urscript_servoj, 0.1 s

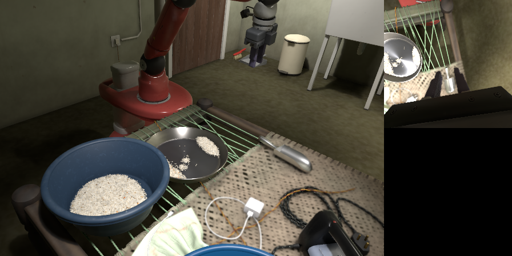R joints 4 26 3 62 8 98 0, 584 9 312, -10 16 -98, 3 99 15, 30. Torso joints 186. Camera 1034 -826 625, -55 64 -54, 74 67 5
servoj([0.0764, 0.4597, 0.0470, 1.0812, 0.1339, 1.7056, -0.0048])
rq_move(185)
set_torso([0.186])

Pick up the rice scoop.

servoj([0.1123, 0.5942, 0.0527, 0.9880, 0.1775, 1.7021, -0.0307])
